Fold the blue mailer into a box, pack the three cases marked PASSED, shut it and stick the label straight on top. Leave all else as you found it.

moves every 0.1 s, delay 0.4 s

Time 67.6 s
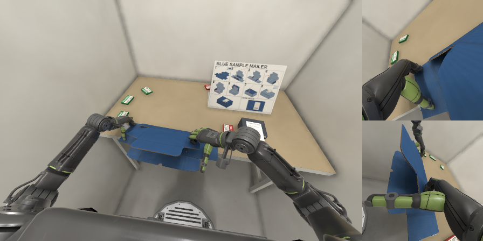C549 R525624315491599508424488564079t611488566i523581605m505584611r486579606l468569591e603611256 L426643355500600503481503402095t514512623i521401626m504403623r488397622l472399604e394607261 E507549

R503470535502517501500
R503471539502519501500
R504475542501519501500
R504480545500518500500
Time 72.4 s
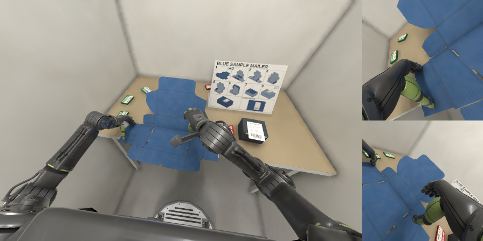C549 R508608328492592538480461590071t515504624i521590625m504590625r487590622l472592608e579616269 L427639353500600498479498402096t515510624i521395624m504395626r487395622l472397603e393604261 E507549

R474532466508502501500 L527494489502528499500i500497499
R483523466 L527495490502528498500
R492514470 L528496490502529498500
R498506482 L527499493501529500500
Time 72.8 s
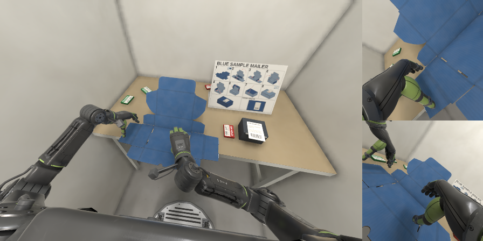C549 R492626318491584553486446583070t515504624i521589625m504589625r487590622l472592608e571625255 L436631350500600500450500414096t515511624i521399626m504395625r487395622l472397603e390601264 E507549

R501502493500500500500 L527503497500529501500
L527505500500529501500
R501499500 L527507501500529501500
L527507501500529502500
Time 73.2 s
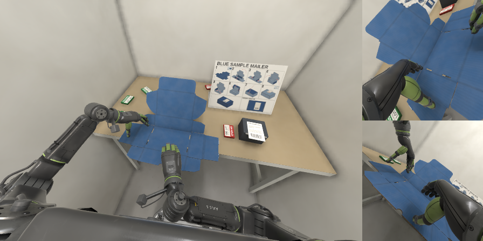C549 R487633307491582557487443581070t514504624i521589625m504589625r487590622l472592608e568629246 L447630346502600502419503442096t515511623i521399626m504396625r487395622l472397603e392600269 E507549

L526506500500528502500
L521508500500522501500
L515511501500513500500
L510514501500506500500
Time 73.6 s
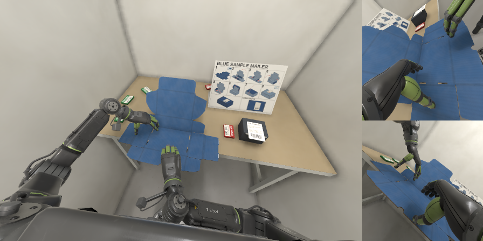C549 R487633306491582557487443581070t514504624i521589625m504589625r487590622l472592608e568629245 L458634346500600501402500482096t515511623i521399626m504396625r487395622l472397603e401601280 E507549

L506515501
L505516501
L504515501
L504512500
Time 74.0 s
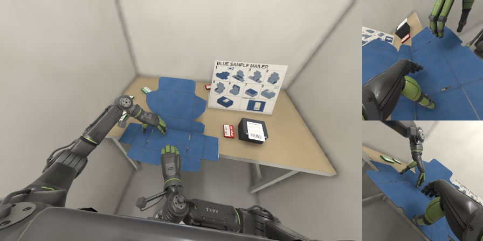C549 R487633306491582556487443581070t514504624i521589625m504589625r487590622l472592608e568629245 L465639347499600500400499505096t515511623i521399626m504396625r487395622l472397603e408602286 E507549

L503514500
L502514500i500497499m498497501
Lt500497501m498495502
Li500496499m497494502
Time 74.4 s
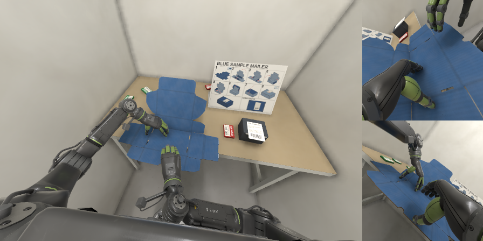C549 R487633306491582557487443581070t514504624i521589625m504589625r487590622l472592608e568629246 L466643348501600501400501505096t515511623i521399626m505398625r487395622l472397603e410604287 E507549

Li500496499m497493502
Lt499495501i500498499m496492501
Lm496491501
R502500502 Lt499495502m495491501
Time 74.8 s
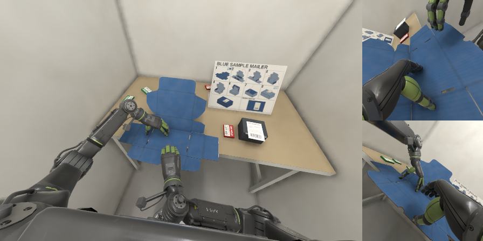C549 R487633307491582557487443581070t514504624i521589625m504589625r487590622l472592608e568629247 L467643349502600502400502505096t516513623i521397625m506400624r487395622l472397603e411604287 E507549

R503500501e503499503 Lt499494502i500498499m495490501
Lm495490501
Lt499494502m495489501
Lt499494502
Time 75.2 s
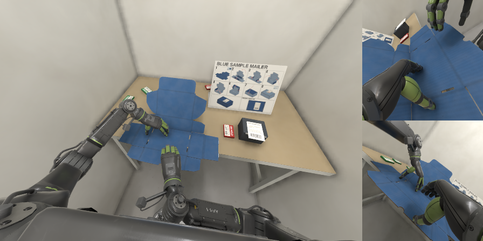C549 R487633307491582557487443581070t514504624i521589625m504589625r487590622l472592608e568629247 L467643349503600502400502505096t515513623i521399626m505399625r487395622l472397603e411604287 E507549

Lt498493502i500495499m496492500
R500504502 Li500495498
R500514502 Li500495498m498497500
R499524504500501500500 Lt498492502m499500501
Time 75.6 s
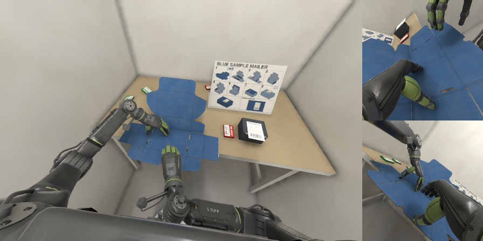C549 R488633306491582557487443581070t514504624i521589625m504589625r487590622l472592608e569629247 L467643349503600502400502505096t516512623i521400626m503393625r487395622l472397603e411604287 E507549

R500529508500502500500 Li500499500m500502501
R501523514 Li500501500m500504501
R503506521499501501500e500498511 Lt498491503i500502501m500505502
R504488524498503500500e494497516 Lm501506502
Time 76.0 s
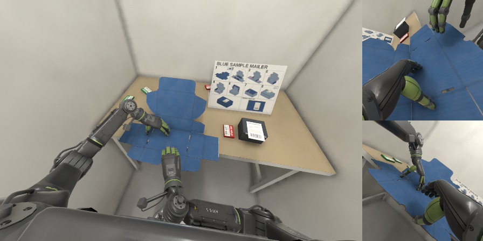C549 R487637307491582557487443581070t514504624i521589625m504589625r487590622l472592608e569629247 L467643349502600502400502505096t516512623i521395624m502389625r487395622l472397603e411604287 E507549

R503474520496508500500e481498514 Lt497490503m501507503
R502466520495513500500e469498513 Lm502509502
R502466524493516500500t500506501e462496517 Lt497489502m503510502
R504472530491517500500t501506501e465489529 Lt497489503m503511503
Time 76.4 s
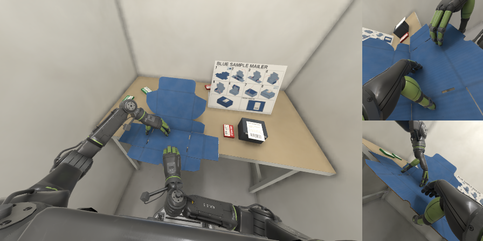C549 R488642314493583556490444582074t516500624i521589625m504589625r487590622l472592608e568628249 L467643349502600502400502504096t516513623i521395625m501389624r487395622l472397603e410604287 E507549

R507480538490516501500t501507501e476480543 Lm504512503
R510487542490515501500t502508501e486474548 Lt498491502i500502500m503510502
R512496540491513501500t503511501e494475542 Lt499490503i500504501m502509502
R510503532494510502500t504512501e499480531 Lt499488503i500505501
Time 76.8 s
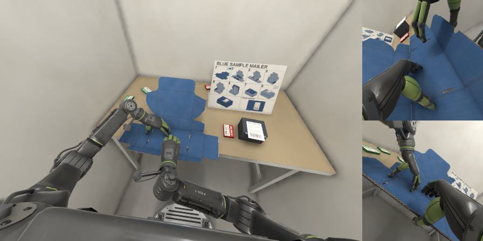C549 R489630322504588548508452587074t514500624i521589625m504589625r487590622l472592608e555626257 L467643349501600502400501504096t516513623i521396625m501389624r487395622l472397603e411604287 E507549

R508505522496507501500t503514501e501487519 Lt499488503m502509502
R505504513498504501500t503514501e500492510 Lt499489503i500503501
R503502507499502500500 Lt499490503i500501501m502508502
hold
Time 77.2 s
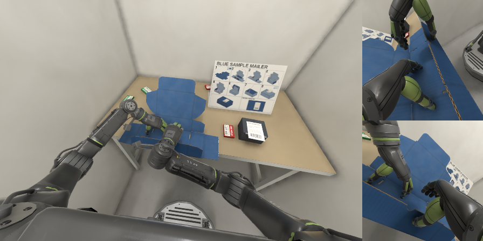C549 R493628336510593535526464590075t514499624i521589625m504589625r487590622l472592608e551617273 L467643349502600502400501504096t516513623i521397625m502390624r487395622l472397603e411604287 E507549

Lt498491503
Lt498492502i500501500
Rt501508500 Lt498494502m502508502
Li500499500m502507502
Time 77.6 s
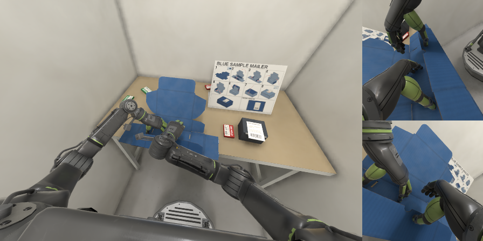C549 R494629339511594532529466589069t515505625i521589625m504589625r487590622l472592608e551615276 L467643349501600502400501504096t517513623i521398625m502389624r487395622l472397603e411604287 E507549

Lt498495502
Rt501507500 Lt498495502
R500499498501499500500 Lt498496502i500499500
R498495491503496500500e509497505
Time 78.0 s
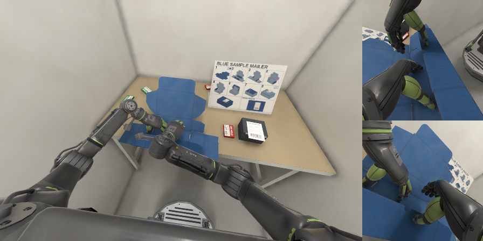C549 R494629339511594532529466590069t516506625i521589625m504589625r487590622l472592608e551614276 L467643349502600502400501504096t517513623i521398625m502390624r487395622l472397603e411604287 E507549

R496492480505492499500t501505500e514499503 Lt498492502i500501500
R495490468507488498500t501503500e516505495 Lt498488503i500503501m502509502
R497490464504485499500t500501500 Lt498484504i500504501m502510502
R508487473497485500500t499498500 Li500504501
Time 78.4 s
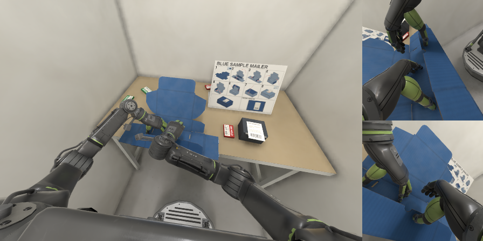C549 R494628338510594534527465590066t515509624i521589625m504589625r487590622l472592608e553614277 L467643349502600502400501504096t517514623i521398625m502389624r487395622l472397603e411604287 E507549

R519485485492486500500t499497500 Lt498487503i500502501m502509502
R528485493489486500500t499496500 Li500503501
R536488497489487500500t499496500 Lt498489503i500502501
R545492499490487499500e553489495 Lt498490503m501507502
